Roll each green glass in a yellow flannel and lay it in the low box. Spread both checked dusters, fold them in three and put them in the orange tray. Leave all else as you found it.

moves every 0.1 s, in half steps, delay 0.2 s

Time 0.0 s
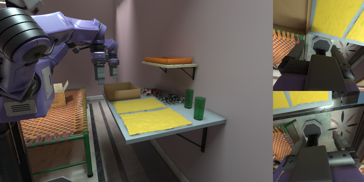C515 R457534416500600500537500407094e436492335 L457545515500600500537500407094e376479535

hold
R500494500 L500494500
R500482500e500482500 L500482500e500482500
R500464500e500464500 L500464500e500464500
R500444500e500446500 L500444500e500446500
R498432500e498438500 L498432500e498438498
R500430500e498436500 L498430500e498438498
R500436500e498438500 L500436500e500440498
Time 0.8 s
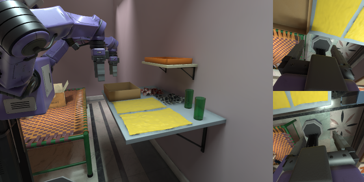C515 R457528416500600500537500407094e436485335 L457539515500600500537500407094e376472535

R500442500e498442500 L500442500e500442500
R500450500e502446500 L500450500e502446500
R500464500e504458497 L500464500e503454504
hold
hold
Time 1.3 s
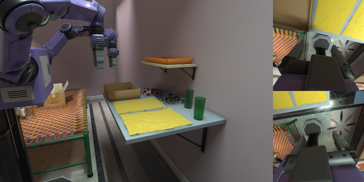C515 R457516416500600500537500407094e436475336 L457528515500600500537500407094e376463535

R500500500 L500500500
hold
hold
hold
B503500500
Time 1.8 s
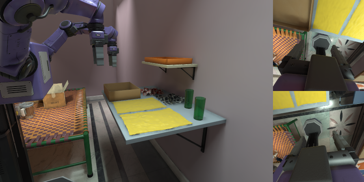C515 R457514416500600500537500407094e436472335 L457525515500600500537500407094e376459535

B513500500
B528500500
B543500500
B555500500
B562500500
B565500500
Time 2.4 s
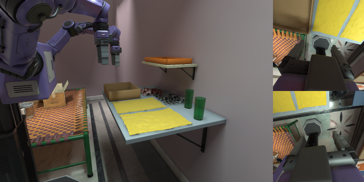C515 R468514420500600500537500407094e450472341 L467525520501600500537500407094e390459541

B563500500
B558500500
B548500499
B536500499
B520500500
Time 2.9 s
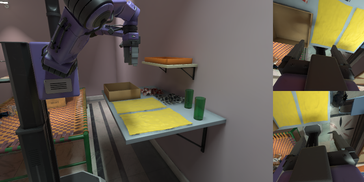C515 R497514432500600500537500407094e478472352 L497526532500600500537500407094e418459552

hold
hold
hold
hold
hold
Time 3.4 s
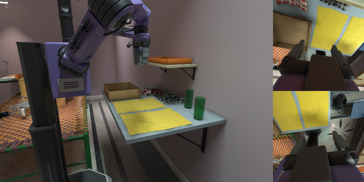C515 R503514434500600500537500407094e483472354 L503525534500600500537500407094e422459554

hold
hold
hold
R502504502500492498500 L494502499500504500500
R511510504497484494500 L494508499500506500497
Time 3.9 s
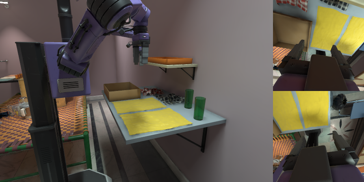C515 R504514434500600500537500407094e483472354 L503525534500600500537500407094e422459554

R522520508496472491500 L489514498500512500500
R527524511495464487500 L485516495500516500496
R529528513495458485500 L480516493500520500500
R531530515493454485500 L480518493500520500500
R533530514493454483500 L480520493500520500500
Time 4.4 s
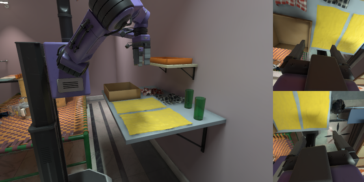C515 R506516435504600499548497412094e484473355 L502527534500600500532500405089e421460555

R534530516493454483500e525522512 L481520495500520500495
R534530518495454483500 L481520495500520500500
R534530518495454483500 L479520494500520500500
R534530518495454485500 L479520494500520500500
R534530518493454485500 L479520494500520500496
